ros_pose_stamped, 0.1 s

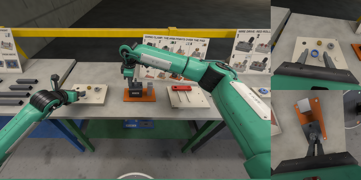R 620 31 925, -1 0 -100, -100 10 1, 9. L 578 328 897, 79 -13 -60, -16 -99 0, 54. Base. Head 0 46. Camera 135 2 1374, 69 0 -72, 0 -100 0
right_pose: {position: {x: 0.6205, y: 0.0308, z: 0.9249}, orientation: {x: 0.672, y: -0.741, z: -0.005, w: 0.005}}
right_gripper: {position: 0.0086}
left_pose: {position: {x: 0.5775, y: 0.3275, z: 0.8965}, orientation: {x: 0.890, y: -0.073, z: 0.448, w: 0.039}}
left_gripper: {position: 0.0536}
base: {forward: 0.0000, left: 0.0000, turn_left: 0.000}
head: {pan: 0.000, tilt: 0.802}

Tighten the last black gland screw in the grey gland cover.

right_pose: {position: {x: 0.6205, y: 0.0305, z: 0.9239}, orientation: {x: 0.662, y: -0.750, z: -0.003, w: 0.004}}
right_gripper: {position: 0.0000}
left_pose: {position: {x: 0.5776, y: 0.3273, z: 0.8967}, orientation: {x: 0.890, y: -0.073, z: 0.448, w: 0.039}}
base: {forward: -0.0001, left: 0.0001, turn_left: 0.000}
